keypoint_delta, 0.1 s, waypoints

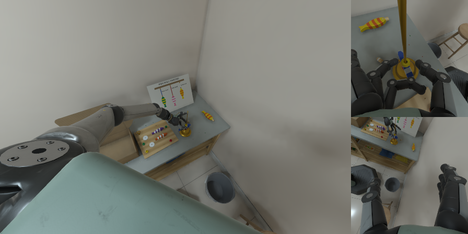R 568 339 75, -34 65 68, 66 -35 66, 126, tips 0 -75 145, 23 74 147, 0 74 147, -23 74 147. L 77 771 525, 76 65 0, -1 1 -100, 37, tips 0 22 144, 23 -103 128, 0 -33 147, -23 22 97. Base. Head 23 52. Camera 887, 0 78 62, 100 0 0

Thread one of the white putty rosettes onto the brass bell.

R500500500500501500499501500 L480480500500500496500500504t500501500m500500500r500500500 B500500500 E502499
